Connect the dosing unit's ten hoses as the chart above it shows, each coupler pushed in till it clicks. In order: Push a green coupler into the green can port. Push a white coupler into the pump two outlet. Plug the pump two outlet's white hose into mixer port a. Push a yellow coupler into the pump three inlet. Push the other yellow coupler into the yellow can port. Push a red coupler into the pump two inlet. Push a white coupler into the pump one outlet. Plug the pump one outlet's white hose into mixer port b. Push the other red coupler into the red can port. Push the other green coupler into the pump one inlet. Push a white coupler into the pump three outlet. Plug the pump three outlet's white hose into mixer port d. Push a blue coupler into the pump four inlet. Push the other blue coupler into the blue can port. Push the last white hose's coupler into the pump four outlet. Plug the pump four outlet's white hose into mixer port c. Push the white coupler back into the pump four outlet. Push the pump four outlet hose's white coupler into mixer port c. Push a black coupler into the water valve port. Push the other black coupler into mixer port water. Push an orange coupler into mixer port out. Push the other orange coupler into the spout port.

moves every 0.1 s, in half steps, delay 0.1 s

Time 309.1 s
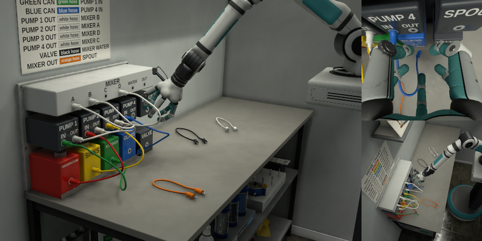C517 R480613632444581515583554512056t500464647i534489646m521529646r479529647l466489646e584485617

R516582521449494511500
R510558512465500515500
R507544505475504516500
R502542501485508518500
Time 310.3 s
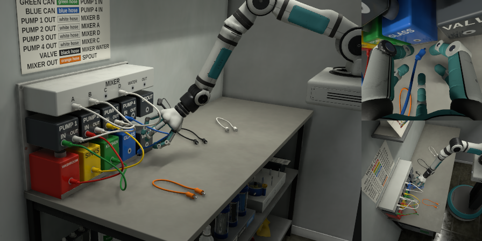C517 R478639633429569489570570488056t500464647i534489646m521529646r479529647l466489646e573507630

R490514505479506505500
R486520508472506507500
R485522507469504508500
R484522496474502507500
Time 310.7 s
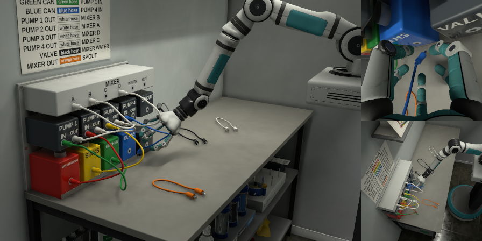C517 R475643634426564481567570474056t500464647i534489646m521529646r479529647l466489646e572513633

R481520487482502504500t500502500i499501500m499499500r501499500l501500500
R482518479489502502500t500505500i496502500m497496500r503496500l504501500
R485512477t500505500
R494506487t500504500i496501500m497497500r503497500l504502500
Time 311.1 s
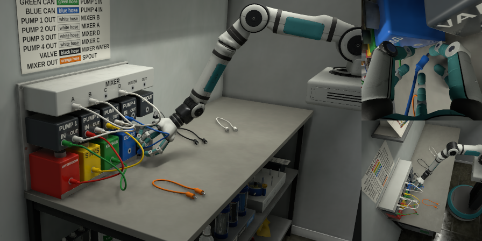C517 R470647630424559474565568465050t500467647i532490646m520527647r480527647l468489646e570522635

Rt500502499i497501499m498497499r502497499l503501499
Rt500506498i492502497m495493497r505493497l508503497
Rt500502500i498500500m499498500r501498500l502501500
Rt500503501i498500501m499498501r502498501l502501501
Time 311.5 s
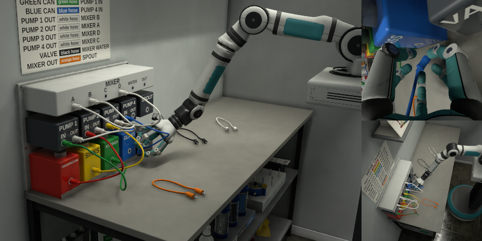C517 R469648629424559474564568465038t500472645i526491645m516521645r484521645l474492645e569523634

Rt500502501i499500502m499499502r501499502l501500502
Rt500504501i497501501m498497501r502497501l503501501
Rt500505500i496502500m497496500r503496500l504501500
Rt500505500i495502500m497496500r504495500l505502500
Rt500506500i495502500m497496500r504495500l505501500
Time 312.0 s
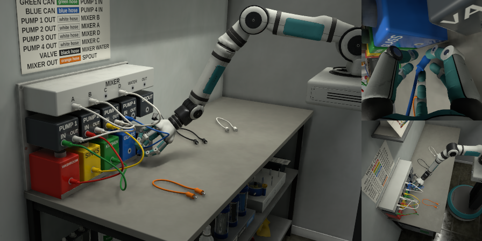C517 R469648629424559474565568465032t500476647i524492647m514519647r486519647l476492647e569523634

Rt500505500i495501500m497496500r503495500l505501500
Rt500505500i495502500m496495500r504495500l505502500
Rt500505500i495502500m496495500r504495500l505502500
Rt500505500i495502500m496495500r503496499l506502500
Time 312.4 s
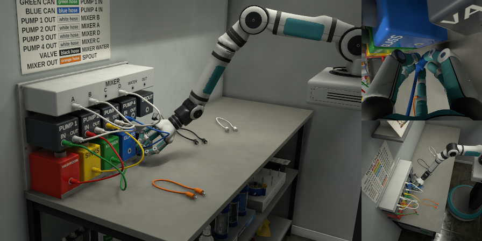C517 R469648629424559474565568465019t500483647i519494647m511515647r490514648l481494647e569523634

Rt500501499i500500499r500499498l501500499
Rt500505497i493502496m496494496r505492495l507502496
Rt500509495i488504493m492489492r509487492l513504492
Rt500512493i485505492m490487489r511484490l516506490
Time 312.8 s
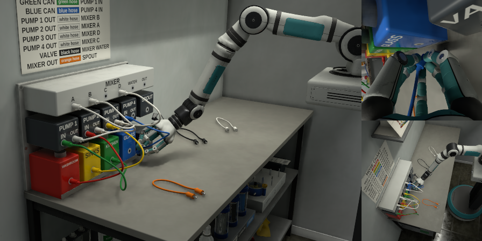C517 R469648629424559474565568465015t500485647i516494646m509512648r491513647l483494647e569523634

hold
Ri487504493r509486491l514506492
Ri488504493m492488491
Rr508486491
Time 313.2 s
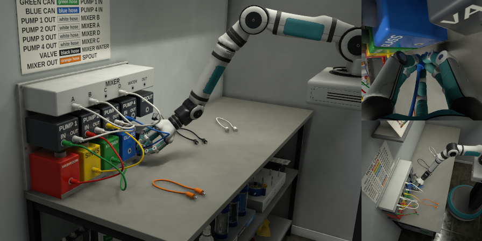C517 R469648629424559474565568465012t500486646i515495646m508511646r493512647l485494646e569523634

R504494499t500514492i484505490m490484488r511483488l517507489
R517480494t500521486i474509481m483476479r517474478l527511480
R532468488501498496500t500526481i468511474m480471471r520469470l533513473
R543466492507494481500
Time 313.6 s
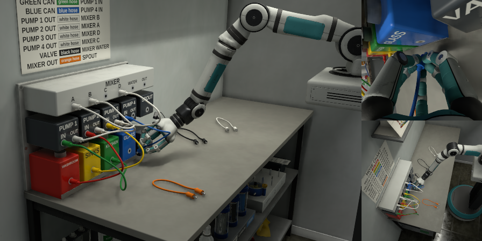C517 R472646628424560474565568465011t500486646i514495645m508511646r493511647l486495645e569521633

R549472501512490468500l531512474
R544478508516490468500
R536486511521492471500
R535488510526496475500
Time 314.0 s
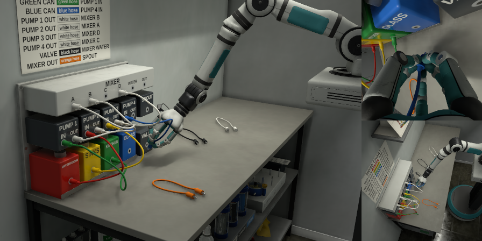C517 R481641628440576476580555475010t500487646i514495645m508511646r493511646l486495645e573508632

R535488510530500481500
R538488507531502484500
R538492507535502487500
R532496505548504490500t500525482i468511473m480472471r520470470l532511473
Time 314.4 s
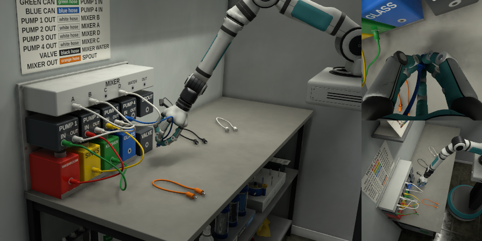C517 R489639631452587495587548487010t500487646i514495645m508511646r493511646l486495645e575500627

R527502501560504494500
R516504497552500502500
R501506496539494510500
R495508496529490515500
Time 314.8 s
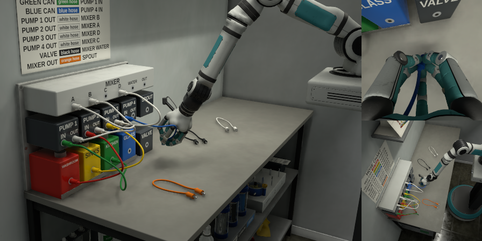C517 R492640632453584528588548505010t500487646i513495645m507511646r493511646l486495645e575499615

R489510494522486521500
R485512495518484526500
R474520490513482535500
R462524486508480541500
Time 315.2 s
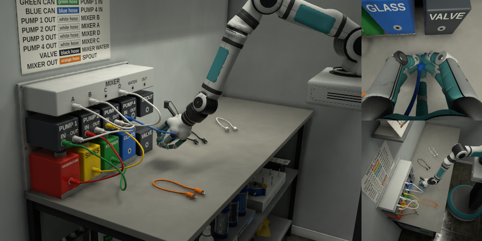C517 R488642631437569535578559522010t500487646i513495645m507511646r493511646l486495645e572505611

R456528486504478548500
R454532487493474555500
R456532486484472556500
R464528489479474552500
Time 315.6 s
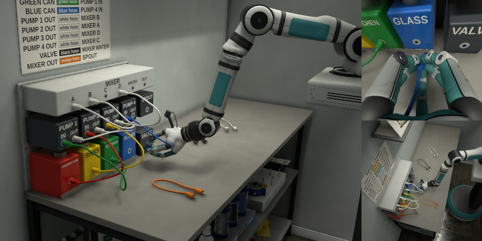C517 R476647628412541522547583531010t500487646i513496645m507511646r493511646l486495645e567522613

R473522492480476542500
R484516496485482531500
R494510498491488520500
hold
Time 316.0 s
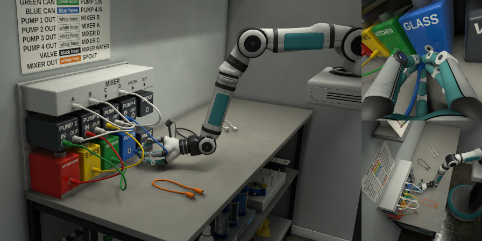C517 R469650625402518505518596523010t500487646i513496645m507511646r493511646l486494645e565542620

hold
R506502502
hold
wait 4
R505504504501502503500
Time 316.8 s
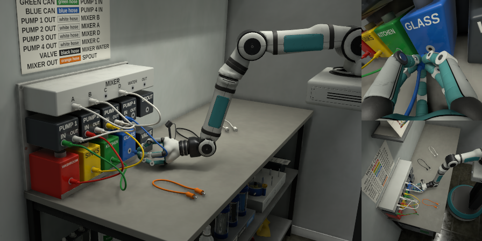C517 R469650625401516503516596523010t500487646i513496645m507511646r493511646l486494645e566544621

hold
R503504503503504503500
hold
R503504503503504503500
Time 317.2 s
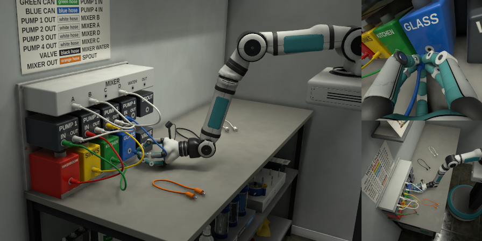C517 R468651625401515505515596523010t500487646i513496645m507511646r493511646l486494645e566545620

R502504505503504503500
R503504503503504503500
R503502503503504503500
R503502503
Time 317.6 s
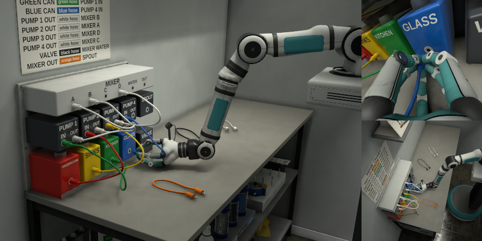C517 R468651625401513507515596523010t500487646i513496645m507511646r493511646l486494645e566547619

R502502505503504503500
hold
R502504505503504503500
R502504505503504503500
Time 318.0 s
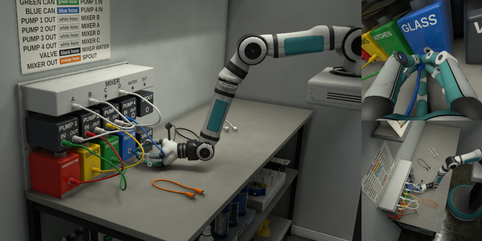C517 R467651626401512510514596523010t500487646i513496645m507511646r493511646l486494645e566548618

R503502503503504503500
R503502503503504503500
R501502503
R498500506501502503500
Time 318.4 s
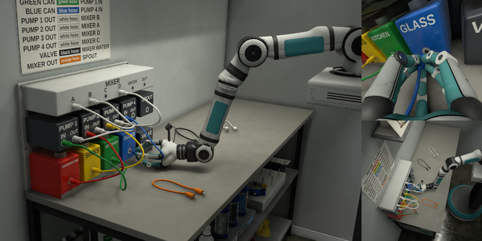C517 R467651626401510512513596524010t500487646i513496645m507511646r493511646l486494645e566550618

R497500508
R495500507
R495500507
R496498505
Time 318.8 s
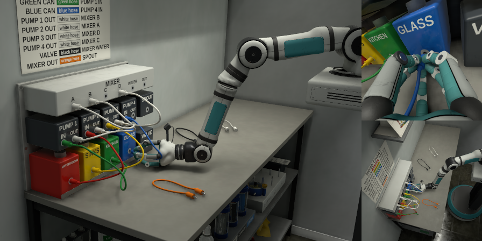C517 R465651627401510513513596524010t500487646i513495645m507511646r493511646l487494645e566551618

R495500507
R493500508
R490498509
R492498510
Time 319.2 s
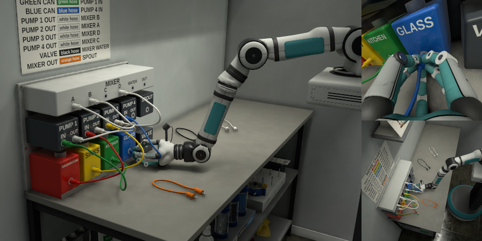C517 R464652628401509513512596524010t500487646i513495645m507511646r493511646l486494645e566552618

R490498509
R487498512
R484498513
R484496513
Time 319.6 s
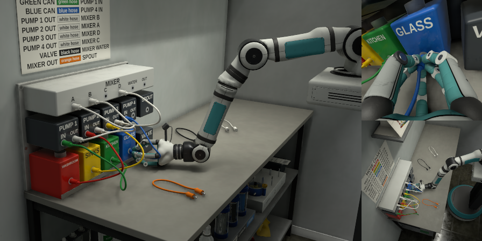C517 R464652628401509512512596525010t500487646i513495645m507510646r493511646l486494645e566552619

R484496515
hold
hold
hold
R500498506t500521485i473509478m483476477r518474476l528511478
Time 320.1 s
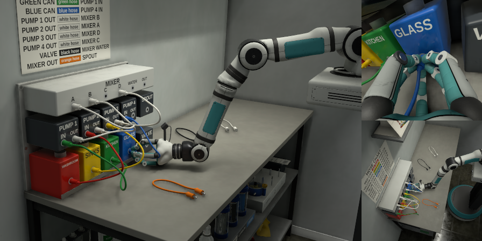C517 R463651629401510512512596525010t500486646i513495645m507510645r493511646l486494645e566553619

R511498500501500503500t500507494i489504491m494490490r507489490l512505491
R511494500t500491500i508498500m506507500r495506499l493499500
R513490500t500486501i514496502m509512501r491512501l487497501
R513490498t500485502i515495503m511514503r490514502l486498502
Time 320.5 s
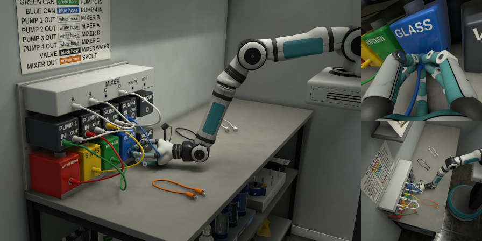C517 R463651629401509512512596525013t500484645i514495644m508511644r492511645l485493645e566552619

R511492498t500492501i509497502m507509502r491512501l488498502
Rt500499500m502503500r493510500l492499501
Rr495509501
Ri499500500m499499500r495508501
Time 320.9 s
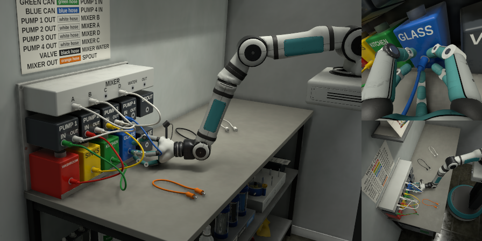C517 R464649629401509512511596525041t500471647i527491647m517524647r484521645l470491647e566549619

R507504498l501500500
Rr496507502
R510504502l503500500
R513502505l503501500
R516500508l503501500
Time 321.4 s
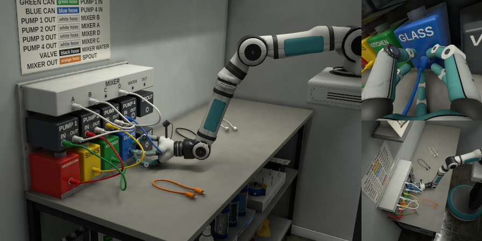C517 R464649629401509512512596525041t500472647i526491647m516523647r481524646l470490647e566549619

R516498508r499505501
R516496508l502501500
R514496509r501502501
R514494509r502500500
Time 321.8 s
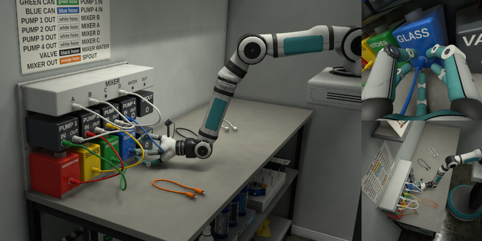C517 R466648631401509512512596525044t500472647i526491647m516523647r480528647l473491647e566548620

R514494507r503496499
R514494507r502495499l501501499
R514492509r502496499
R514492509
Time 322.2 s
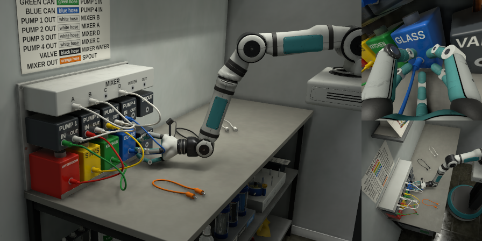C517 R467647632401509513512596525041t500472647i526491647m516523647r483525647l474491646e566546621

R514494507l500501500
Rr500499500
hold
Rl499501500
hold
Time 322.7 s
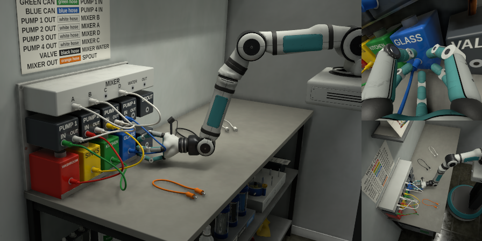C517 R468646634401508513511596525040t500472647i526491647m516523647r483523647l474491646e566545622

R509498503t500502500i498501500m499499500r501499500l501501500
R521492518501498498500t500501500i499501500l501500500
R536484535t500507497i490504496m494491496r507491496l510503496
R554476556503498499500t500501500i499500500m500499500r501499500l500501500
R568470570506498496500t500502499i497501499m498498499r502497499l502502499
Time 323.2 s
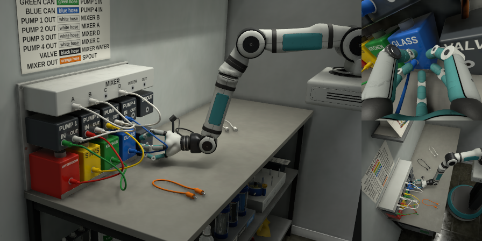C517 R471645637401509513512596525034t500475646i523493646m514520646r485520646l477492645e566542625

R570452577519500483500t500508497i489503495m493491495r507491495l510504495
R569444572534500472500t500499500i500500501m500501500r500500501l499499500
R562442559545498465500t500504498i494502497m496494497r504494497l506502497
R553444547550496461500t500495503i507498503m504506504r495506503l493498504
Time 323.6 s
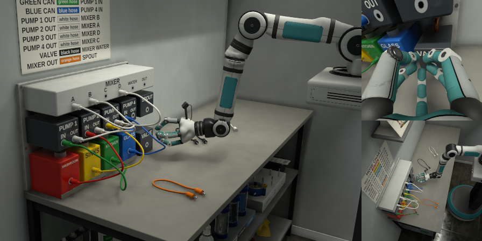C517 R486636653403519515524589539020t500480644i516495643m510514643r490514643l483495642e570525637

R548444539554492458500
R546444536554490458500m504505503
R546444536551486459500
R548444537549482458500
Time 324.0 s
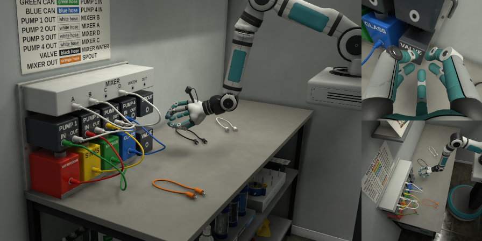C517 R497626661411541521543557570031t500476647i522493646m513519646r486519646l477493646e578501640

R548442539549480458500
R548440537547476458500
R548442537545472459500
R545446535544470461500
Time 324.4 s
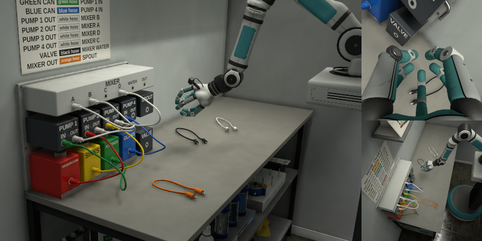C517 R508614669423558527541513590033t500475647i523493646m514520647r485520646l477493646e591482639

R538456529545466463500
R533466525545462465500
R532470524540460466500
R535470528536462464500
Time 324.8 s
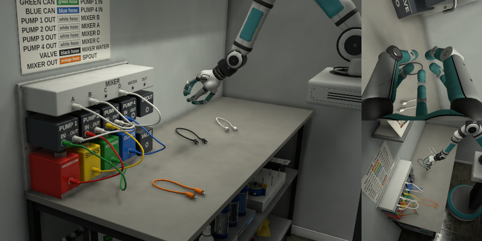C517 R517605676434569530514472595033t500475647i523493646m514520647r485520646l477493646e602472637

R549468539524468462500
R563466549510478461500
R577476562495492460500
R587488570481504459500
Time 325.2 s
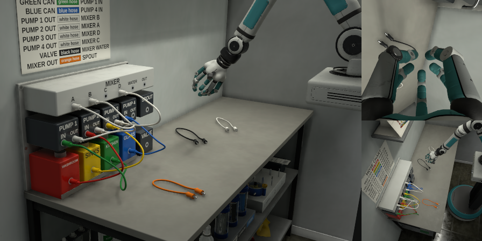C517 R527599683448580529481456588033t500475647i523493646m514520647r485520646l477493646e612465637

R580502567483492460500
R565512556492468463500
R553516543499450468500
R545516534499440474500
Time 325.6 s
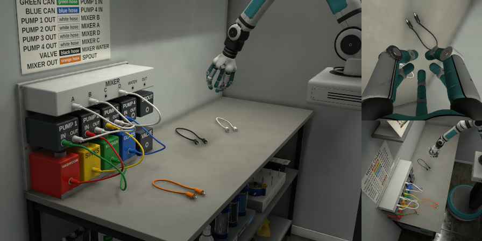C517 R544599696472594517461473588033t500475647i523493646m514520647r485520646l477493646e617465643

R545518534495438479500
R548522539490438481500
R556528546482440485500
R566532554475442487500
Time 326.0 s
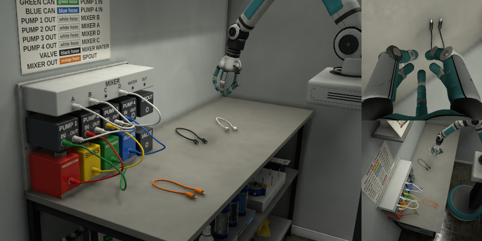C517 R555604704484599502422486560033t500475647i523493646m514520647r485520646l477493646e616469652

R567532554470446493500
R563530549470452500500
R552524538475462504500
R535516526483474505500
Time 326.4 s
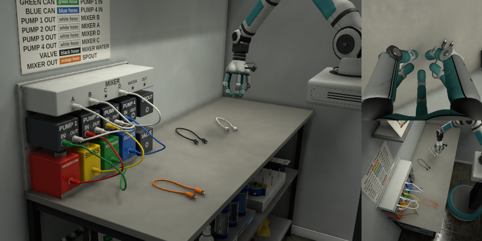C517 R569611714493597476403499525033t500475647i523493646m514520647r485520646l477493646e616480668

R519508513492486504500
R508502503
hold
R501498498500500500500
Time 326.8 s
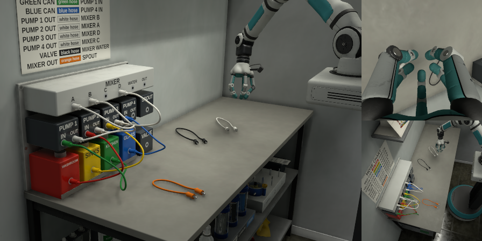C517 R574613718494594467401498513033t500475647i523493646m514520647r485520646l477493646e617485674

R501498498
hold
B500494500
B500481499
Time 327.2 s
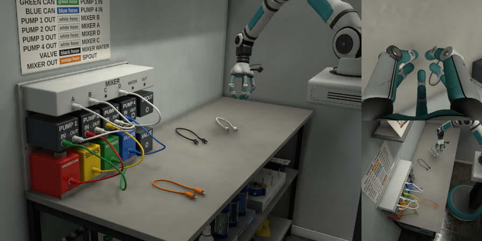C517 R574613718494594467401498513033t500475647i523493646m514520647r485520646l477493646e617486674

B499467499
B499458499
B499457499
B500465499
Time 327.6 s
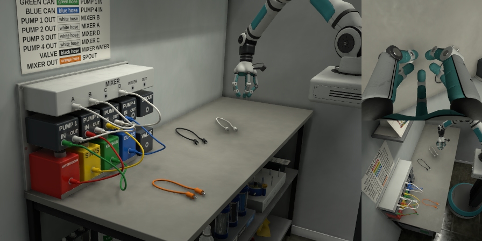C517 R580613729494594467401498513033t500475647i523493646m514520647r485520646l477493646e624486685

B500479499
hold
hold
hold
